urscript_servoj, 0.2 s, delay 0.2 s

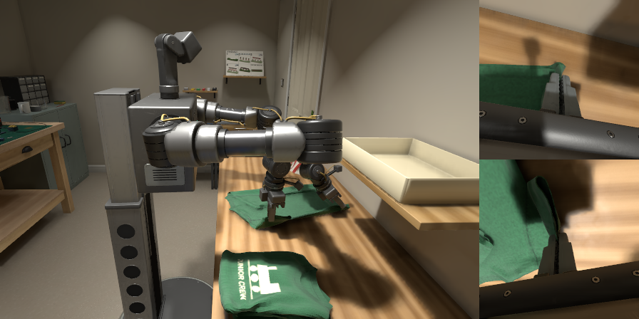R joints 98 23 -107 129 -71 -3 8, 393 -142 56, -1 7 -100, 10 -99 -7, 3. L joints 89 -9 -115 60 -51 -30 -24, 713 -42 36, 69 -3 -72, -5 -100 -1, 3. Torso joints 678. Base. Camera 180 -932 566, 11 93 -34, 99 -11 2
servoj([1.7119, 0.4083, -1.8709, 2.2500, -1.2338, -0.0598, 0.1427]) # right
rq_move(249) # right
servoj([1.5450, -0.1650, -2.0071, 1.0476, -0.8955, -0.5245, -0.4239]) # left
rq_move(247) # left
set_torso([0.678])
set_base([0.000, 0.000, 0.0000])

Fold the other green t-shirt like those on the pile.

servoj([1.7985, 0.2518, -1.8846, 2.2117, -1.2052, 0.0258, 0.2594]) # right
rq_move(255) # right
servoj([1.5681, -0.0712, -1.9700, 1.1597, -0.8734, -0.5228, -0.3869]) # left
rq_move(251) # left
set_torso([0.680])
set_base([0.000, 0.000, -0.0005])
